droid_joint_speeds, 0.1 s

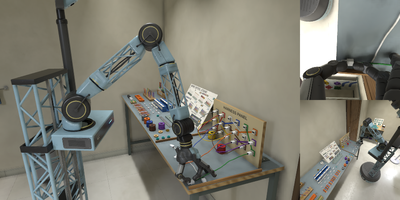R joints -21 47 -25 123 53 8 -78, 630 -55 12, 16 -19 -97, 86 51 4, 13, tips 0 -19 156, 30 115 164, 0 18 160, -30 114 165. Torso joints 566. Base. Camera 555 -997 719, -12 95 -29, 99 11 -4

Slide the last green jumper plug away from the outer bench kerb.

[-0.01, 0.00, 0.00, 0.00, 0.00, 0.00, 0.01, 1.00, 0.000, 0.000, 0.000, 0.000, -0.025, 0.013, 0.000, -0.013, -0.009, 0.000, -0.024, 0.013, -0.002, 0.000, 0.000, 0.00]
